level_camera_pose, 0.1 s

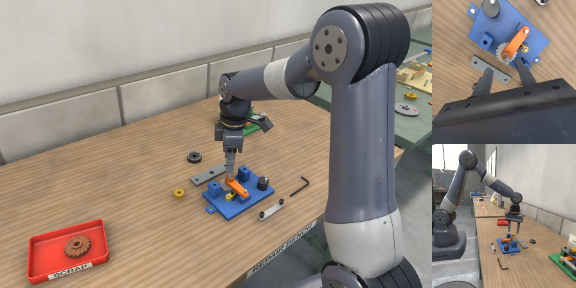R 66 538 651, 0 100 0, 1 0 -100, 49. Base. Camera 641, 3 59 80, 100 -5 0
R516635413500600500501500400049 B500500500

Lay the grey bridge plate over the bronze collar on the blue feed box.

R512631419500600500519500402049
